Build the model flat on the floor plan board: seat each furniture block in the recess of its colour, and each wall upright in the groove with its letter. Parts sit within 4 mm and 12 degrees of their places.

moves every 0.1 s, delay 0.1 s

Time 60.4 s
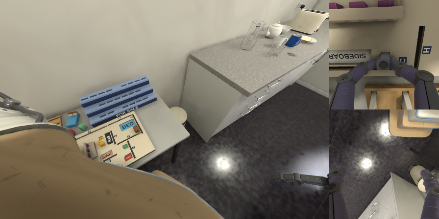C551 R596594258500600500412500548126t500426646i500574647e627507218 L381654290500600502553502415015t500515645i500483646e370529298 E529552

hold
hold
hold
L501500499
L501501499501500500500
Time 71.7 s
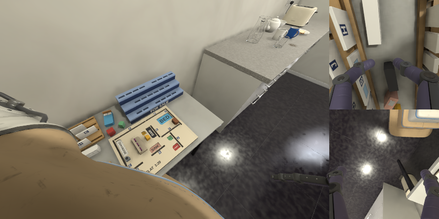C551 R596594258500600500412500548126t500426646i500574647e627507218 L381638289500600502553501415031t500524646i500476646e371512290 E529552

L504499510500508500500t500515500i500486500
L506499519500514500500t500524500i500477500
L509499529500521500500i500479500
L513498541500529501500
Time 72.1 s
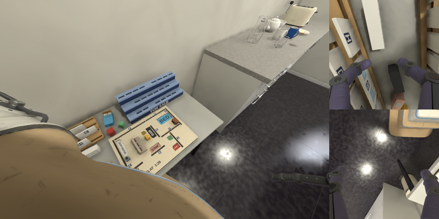C551 R596594258500600500412500548126t500426646i500574647e627507218 L383638294501600501544501410053t500536646i500466647e372513291 E529552

L515499549500534501500
L516499552500536501500
L517499553500537500500
L517498553500537500500
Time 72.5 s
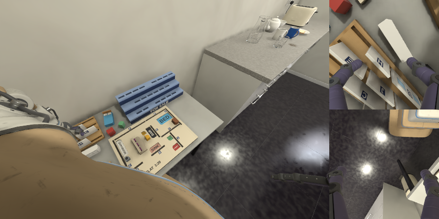C551 R596594258500600500412500548126t500426646i500574647e627507218 L389638314501600501497501400078t500548646i500453647e372517297 E529552

L517498553500537501500
L517499554500538501500
L517501554500538501500
L516507551501536501500
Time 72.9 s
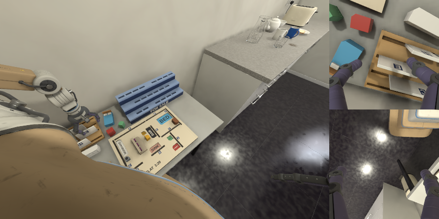C551 R596594258500600500412500548126t500426646i500574647e627507218 L396638337501600500444500417078t500548646i500453647e374529306 E529552

L514514545501532501500
L512520536501526501500
L510522526501520501500
L505517514501512501500
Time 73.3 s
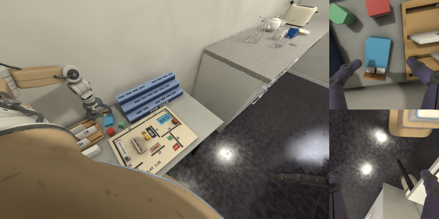C551 R596594258500600500412500548126t500426646i500574647e627507217 L402644357501600499413500451078t500548646i500453647e382548315 E529552

L502511506501505501500
L500504502501502501500
L500500500
hold
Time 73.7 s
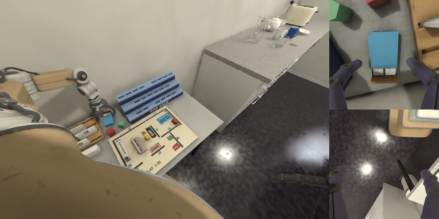C551 R596594257500600500412500548126t500426646i500574647e627507217 L403650361500600500408500462078t500548646i500453647e386554318 E529552

hold
L500504499t500494500i500505500
L501510498
L501514498i500505500
